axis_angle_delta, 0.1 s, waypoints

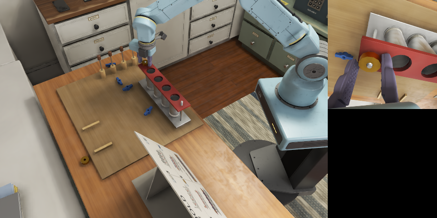R 652 -163 995, 0 -1 -100, -84 55 -1, 36. Camera 640 693 1703, -4 -64 -76, -100 7 -2

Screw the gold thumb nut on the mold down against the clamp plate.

position: -0.1 -0.1 0.0; rotation: 0.03 -0.04 1.00 3.4
